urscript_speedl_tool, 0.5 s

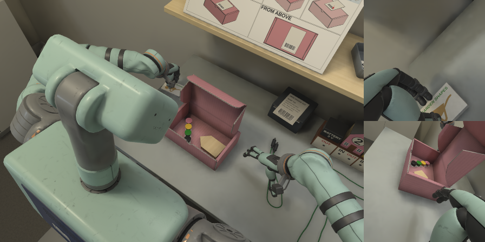R 224 767 317, -13 98 -16, -40 10 91, 81, tips 13 -31 89, 18 110 90, 3 110 91. L -33 808 709, 1 100 0, -51 1 -86, 23, tips 13 -20 105, 18 -56 107, 4 -56 105. Base. Camera 1653, 0 83 55, 100 0 0

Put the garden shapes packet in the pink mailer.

speedl(in_tool([0.000, 0.000, 0.000, 0.00, 0.00, 0.00]), a=5) # right
rq_move(0) # right
set_thumb([0.000, 0.000, 0.000]) # right
set_index([0.000, 0.000, 0.000]) # right
set_middle([0.000, 0.000, 0.000]) # right
speedl(in_tool([0.000, -0.009, 0.017, -0.01, 0.00, -0.06]), a=5) # left
rq_move(46) # left
set_thumb([0.000, 0.027, 0.000]) # left
set_index([0.000, -0.029, -0.002]) # left
set_middle([0.000, -0.034, 0.000]) # left
set_base([0.000, 0.000, 0.000])
